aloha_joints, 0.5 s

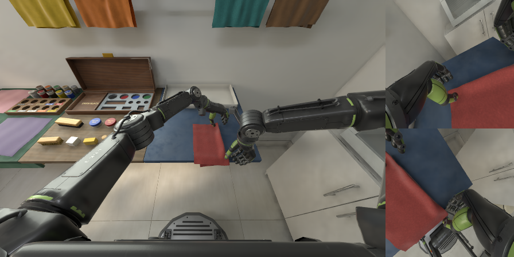R joints 107 43 -124 123 84 -71 150, 375 -164 838, -14 47 -87, 27 -83 -49, 27, tips 15 26 124, 21 68 125, 4 68 125, -12 69 122, -27 70 109. L joints 73 -5 -77 35 111 -55 -56, 574 -144 837, -6 -21 -97, -17 96 -20, 38, tips 15 -17 124, 21 -71 125, 4 -71 125, -13 -71 122, -28 -73 110. Torso joints 368. Base. Head 0 49. Camera 102 -2 1334, 66 0 -75, 0 -100 0
[1.281, -0.091, -1.337, 0.604, 1.935, -0.959, -0.970, 0.40, 0.015, -0.017, 0.124, 0.021, -0.071, 0.125, 0.004, -0.071, 0.125, -0.013, -0.071, 0.122, -0.028, -0.073, 0.110, 1.861, 0.758, -2.159, 2.144, 1.463, -1.245, 2.625, 0.28, 0.015, 0.026, 0.124, 0.021, 0.068, 0.125, 0.004, 0.068, 0.125, -0.012, 0.069, 0.122, -0.027, 0.070, 0.109, 0.368, 0.000, 0.000, 0.000, 0.002, 0.850]

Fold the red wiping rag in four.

[1.329, 0.203, -1.461, 1.150, 1.783, -0.655, -0.464, 0.37, 0.015, -0.021, 0.125, 0.021, -0.072, 0.125, 0.004, -0.071, 0.125, -0.013, -0.072, 0.122, -0.028, -0.074, 0.110, 1.986, 0.750, -2.152, 2.232, 1.450, -1.372, 2.494, 0.36, 0.015, 0.022, 0.124, 0.021, 0.072, 0.125, 0.004, 0.072, 0.125, -0.012, 0.072, 0.122, -0.027, 0.074, 0.109, 0.369, 0.000, 0.000, 0.000, 0.002, 0.850]
